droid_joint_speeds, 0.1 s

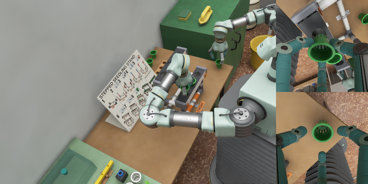R joints 85 56 -96 103 -125 96 0, 479 -321 82, 0 0 -100, -95 -31 0, 66, tips 0 -41 146, 35 20 147, -35 21 146. L joints 86 36 -66 124 -130 125 55, 416 110 250, 10 -16 -98, 98 21 7, 37, tips 0 25 146, 23 -13 146, -24 -14 146. Torso joints 331. Base. Camera -194 786 1329, 56 -36 -75, -70 -68 -20

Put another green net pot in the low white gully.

[-0.14, 0.00, -0.01, -0.03, -0.04, -0.14, 0.05, 0.54, 0.000, 0.000, 0.000, 0.000, 0.000, 0.000, 0.000, 0.000, 0.000, 0.10, -0.10, -0.17, -0.18, 0.04, 0.11, -0.10, 0.84, 0.000, 0.000, 0.000, 0.000, 0.000, 0.000, 0.000, 0.000, 0.000, 0.000, 0.000, 0.000, 0.00]
